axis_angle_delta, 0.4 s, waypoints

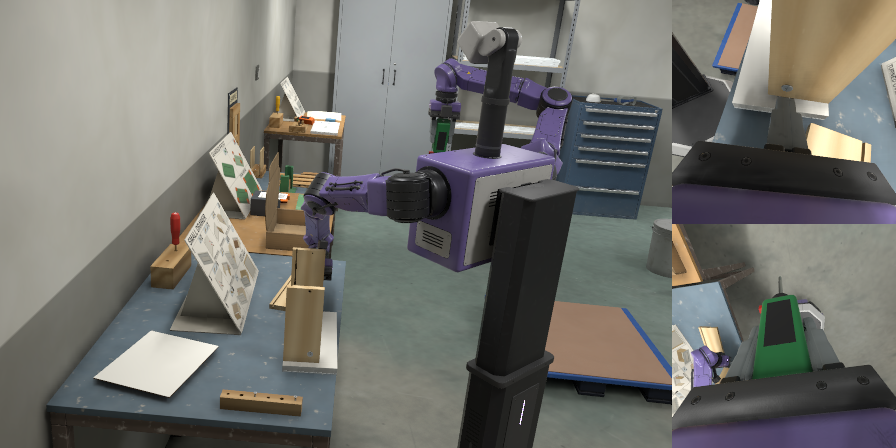R 480 -330 463, 0 0 -100, -64 -77 0, 46. L 426 204 51, -62 52 -58, 65 76 -1, 0. Base. Camera -886 1288 878, 71 -62 -33, -64 -77 7

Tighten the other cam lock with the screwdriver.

right position: 0.0 -0.1 0.1; gripper: 3.6
left position: -0.7 -3.8 5.6; rotation: -0.78 0.03 -0.62 26.7; gripper: 0.1
base: 0.0 0.0 0.0
